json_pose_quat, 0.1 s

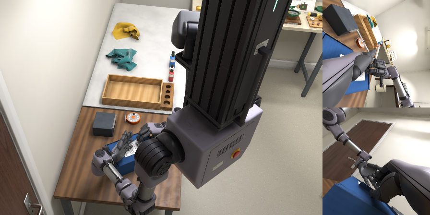R 418 -17 119, 16 83 -53, 11 52 85, 18, tips 16 29 124, 22 62 125, 5 62 125, -11 40 66, -27 38 59. L 383 33 186, -43 -89 14, -80 45 39, 29, tips 56 -104 75, 30 -141 100, 5 -154 102, -20 -145 97, -44 -121 87. Base. Camera -439 651 1562, 50 -46 -73, -63 -78 6
{"right": {"position": [0.418, -0.017, 0.119], "rotation": [0.044, 0.090, 0.871, 0.481], "gripper": 0.018, "thumb": [0.016, 0.029, 0.124], "index": [0.022, 0.062, 0.125], "middle": [0.005, 0.062, 0.125], "ring": [-0.011, 0.040, 0.066], "little": [-0.027, 0.038, 0.059]}, "left": {"position": [0.383, 0.033, 0.186], "rotation": [0.708, 0.450, -0.474, 0.266], "gripper": 0.029, "thumb": [0.056, -0.104, 0.075], "index": [0.030, -0.141, 0.100], "middle": [0.005, -0.154, 0.102], "ring": [-0.020, -0.145, 0.097], "little": [-0.044, -0.121, 0.087]}, "base": [0.000, 0.000, 0.000]}

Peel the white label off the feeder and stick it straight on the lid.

{"right": {"position": [0.413, -0.033, 0.119], "rotation": [0.044, 0.087, 0.873, 0.478], "gripper": 0.024, "thumb": [0.014, 0.023, 0.126], "index": [0.022, 0.061, 0.125], "ring": [-0.012, 0.040, 0.065], "little": [-0.027, 0.038, 0.060]}, "left": {"position": [0.382, 0.035, 0.180], "rotation": [0.713, 0.458, -0.464, 0.257], "thumb": [0.056, -0.103, 0.075], "index": [0.030, -0.144, 0.096], "ring": [-0.020, -0.145, 0.098], "little": [-0.045, -0.127, 0.078]}}
